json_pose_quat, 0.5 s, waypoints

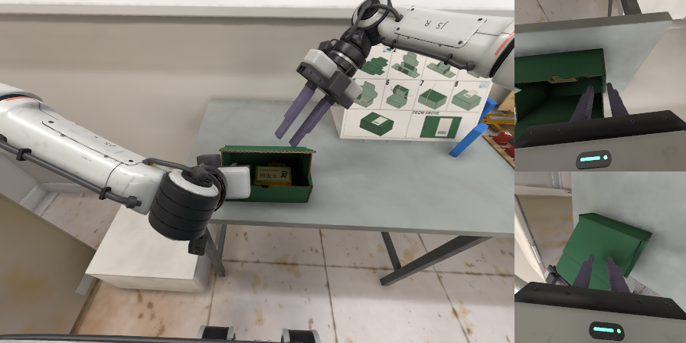R 515 -54 151, -35 54 -77, 0 -82 -57, 32. L 460 87 96, 76 1 -65, -4 100 -4, 32. Base. Head 2 50. Camera 147 2 464, 64 2 -77, 3 -100 0
{"right": {"position": [0.515, -0.054, 0.151], "rotation": [0.295, -0.939, -0.053, 0.167], "gripper": 0.032}, "left": {"position": [0.460, 0.087, 0.096], "rotation": [0.418, -0.028, 0.908, -0.009], "gripper": 0.032}, "base": [0.000, 0.000, 0.000], "head": [0.034, 0.872]}

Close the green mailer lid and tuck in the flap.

{"right": {"position": [0.515, -0.054, 0.150], "rotation": [0.296, -0.939, -0.053, 0.167]}, "left": {"position": [0.429, 0.119, 0.133], "rotation": [0.258, -0.030, 0.966, -0.004]}}
